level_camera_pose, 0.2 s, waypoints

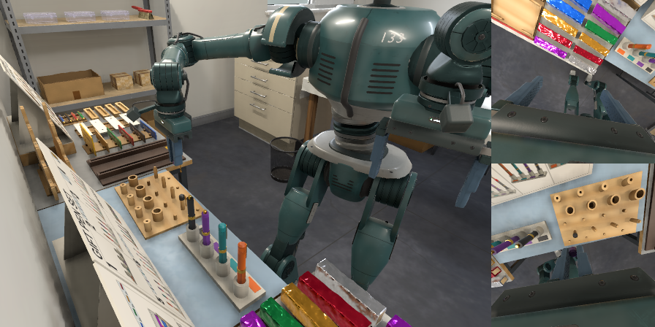R -169 396 694, 0 100 0, -60 0 80, 15. L 260 254 387, 0 100 0, -80 0 60, 110. Base. Camera 1355, 1 51 86, 100 -2 0
R458599423500600500440500580015 L565563347500600500420500560110 B500500500

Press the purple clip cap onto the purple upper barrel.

R464596412500600500440500580000
